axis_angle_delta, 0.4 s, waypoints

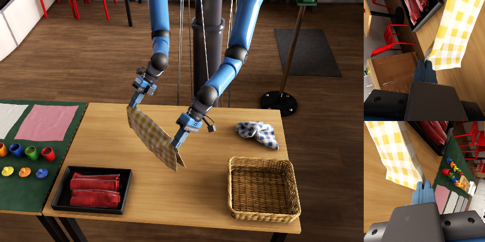R 482 -257 213, 55 -47 -69, 53 -45 72, 3. L 676 -27 213, 55 -46 -69, -53 44 -72, 3. Base. Camera 1449 165 1156, -68 -15 -72, -18 98 -3

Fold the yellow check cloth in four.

right position: 0.0 0.0 0.0; rotation: -0.01 -0.93 -0.37 0.1; gripper: 0.2
left position: 0.0 0.0 0.0; rotation: 0.53 -0.74 -0.42 0.1; gripper: 0.2
base: 0.0 0.0 0.0
